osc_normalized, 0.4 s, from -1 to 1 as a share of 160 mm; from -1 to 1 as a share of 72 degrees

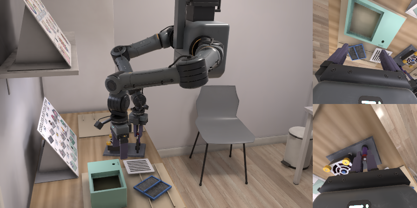R 305 -15 899, 0 0 -100, -88 48 0, 17. L 455 370 1038, 0 0 -100, 17 -98 0, 94. Base. Camera 582 1425 1653, -24 -90 -36, -97 24 2

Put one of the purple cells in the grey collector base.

[0.000, 0.000, -0.070, 0.000, 0.000, 0.000, 1.00, 0.000, 0.000, 0.000, 0.000, 0.000, 0.000, -1.00, 0.000, 0.000, 0.000]
